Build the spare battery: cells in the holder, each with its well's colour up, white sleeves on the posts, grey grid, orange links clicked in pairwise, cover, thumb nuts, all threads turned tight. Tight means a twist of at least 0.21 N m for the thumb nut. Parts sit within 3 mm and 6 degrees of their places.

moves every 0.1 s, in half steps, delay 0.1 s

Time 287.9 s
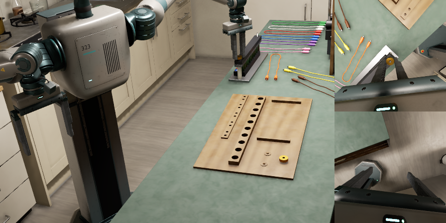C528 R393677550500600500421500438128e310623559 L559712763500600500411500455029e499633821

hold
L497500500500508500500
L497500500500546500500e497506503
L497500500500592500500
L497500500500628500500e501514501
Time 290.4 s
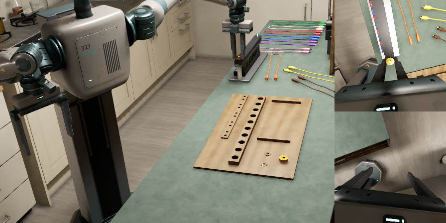C528 R393677549500600500421500438128e310623559 L559712763500600500582500443029e498639822

L497500503500654500500
L497500503500654500500e499506501
L497500503500654500500
L497500503500654500500e499506501
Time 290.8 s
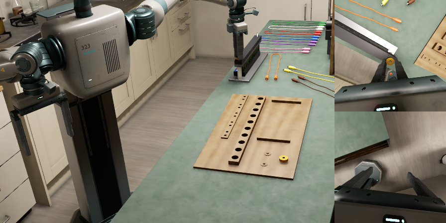C528 R393677550500600500421500438128e310623559 L559712763500600500513500401029e499640822

L497500503500646500500
L499500501500606500500
L499500501500562500500
hold
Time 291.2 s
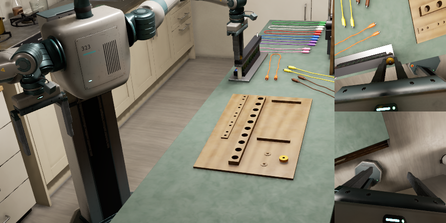C528 R393677550500600500421500438128e310624559 L559712763500600500444500417029e499640822

hold
hold
hold
L499500501500456500510e497504503
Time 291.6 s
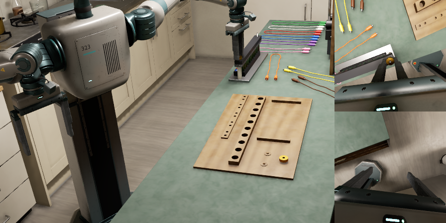C528 R393677550500600500421500438128e310624559 L559712763500600500439500421029e499640822

L499500501500410500500
L499498501500374500500e499502501
L499498501500360500500
L497498500500354500500e499502501
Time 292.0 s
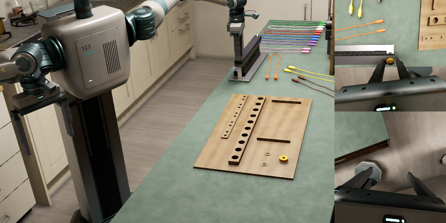C528 R393677550500600500421500438128e310624559 L559713763500600500480500402039e499640822

L497498500500352500500
L497498500500352500500e500498500
L499498501500352500500
L499498501500352500500e500496500
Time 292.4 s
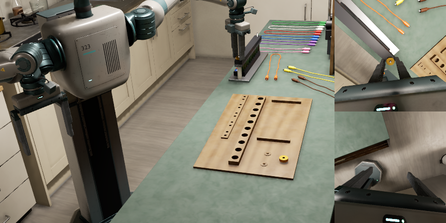C528 R393677550500600500421500438128e310623559 L559713763500600500556500417039e499640822

L499498501501352499500
L499498501501352499500e499498501
L499498501500352500500
L499498501500352500500e499498501
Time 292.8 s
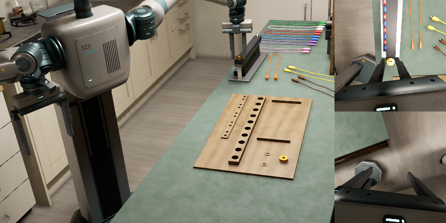C528 R393677550500600500421500438128e310623559 L559713763500600500599500483039e499639822

L499498501500352500500
L499498501500352500500e500496500
L497498500500352500500
L497498500500352500500e500498500
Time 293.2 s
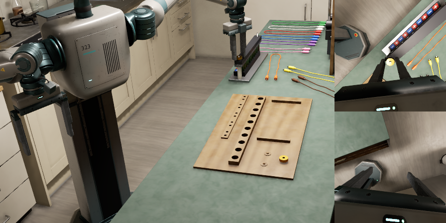C528 R393677550500600500421500438128e310623559 L559712763500600500581500559039e499638822

L497500500501352499500
L499500501501352499500e499498501
L499500501501352499500
L499498501500352500500e500496500
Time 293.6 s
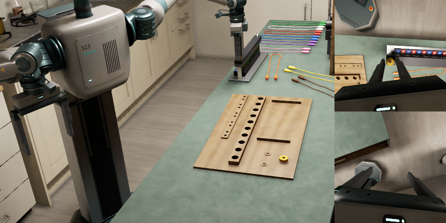C528 R393677550500600500421500438128e310623559 L559713763500600500513500599039e499637822

L499498501500358500500
L499498501500396500500
L497498500500440500500
hold
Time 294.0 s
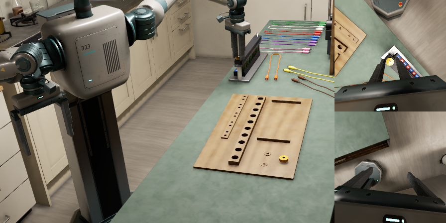C528 R393677550500600500421500438128e310623559 L559713763500600500446500584039e499636822

L497498500500492500461
hold
hold
hold
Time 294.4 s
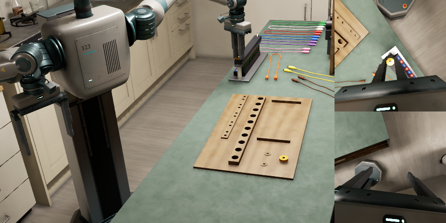C528 R393677550500600500421500438128e310623559 L559713763500600500441500581027e499635822

L499498501500506500500
L499498501500540500500e503508500
L499498501500580500500
L499498501500610500500e503510500
L497498503500624500500
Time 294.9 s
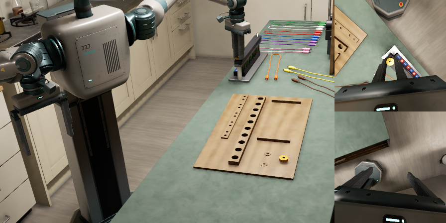C528 R393677550500600500421500438128e310623559 L559713763500600500455500589027e499636822

L497498503500630500500e499510501
L497498503500632500500
L499498501500632500500
L499498501500632500500e499504501
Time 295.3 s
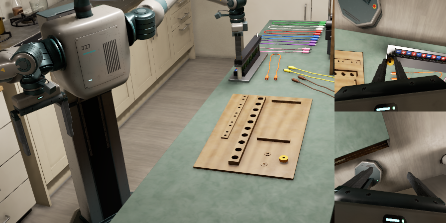C528 R393677550500600500421500438128e310623559 L559713763500600500522500598027e499637822

L499500501500632500500
L499500501500632500500e503510500
L499498501500632500500
L499498501500626500500e501512501
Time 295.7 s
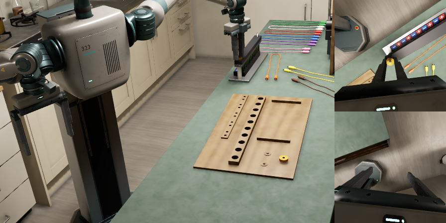C528 R393677550500600500421500438128e310624559 L559713763500600500581500559027e499638822

L499498501500594500500
hold
hold
hold
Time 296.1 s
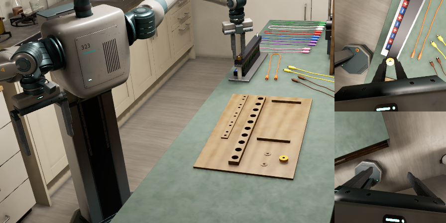C528 R393677550500600500421500438128e310623559 L559713763500600500600500508027e499639822

hold
hold
L497498500500546500500
L497498500500590500500e500502500
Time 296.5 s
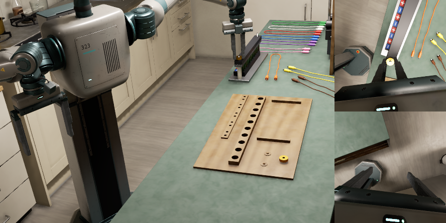C528 R393677550500600500421500438128e310623559 L559713763500600500600500505027e499639822

L497498500500624500500
L497498500500632500500e500506500
L497498500500602500500
hold
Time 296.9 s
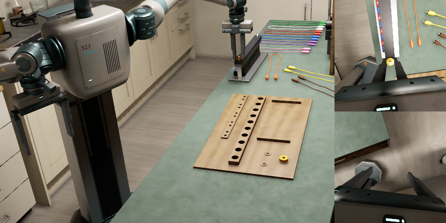C528 R393677550500600500421500438128e310623559 L559713763500600500589500455027e499639822

hold
L497498503
hold
L497498503500504500500
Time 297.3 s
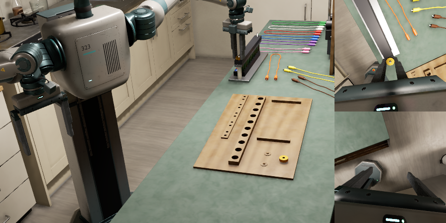C528 R393677550500600500421500438128e310623559 L559713763500600500575500433029e499640822

hold
hold
L499498501500502500515
hold
hold
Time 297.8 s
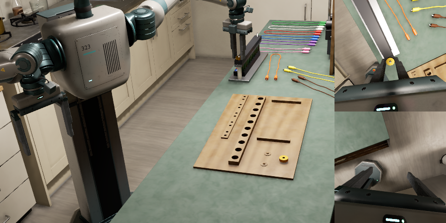C528 R393677550500600500421500438128e310623559 L559713763500600500574500433044e498640822

L499498501500502500500
L497496500
L497484500
L497466500
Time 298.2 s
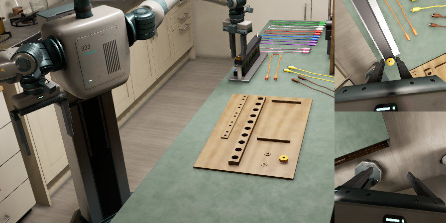C528 R393677550500600500421500438128e310623559 L559712763500600500573500432044e499640822

L500444494
L500430483500498500500e514494494
L502430452500488500500e538494484
L504442421500478500500e566498469
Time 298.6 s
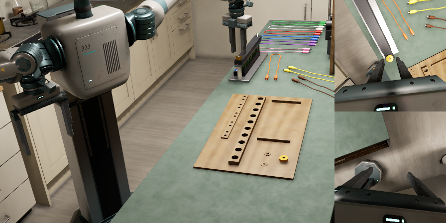C528 R393677550500600500421500438128e310623559 L559704761500600500574500433044e499638822

L507464388500468500500e595498450
L510484365500460500500e613506437
L508500353499456501500
L509510348499456501500
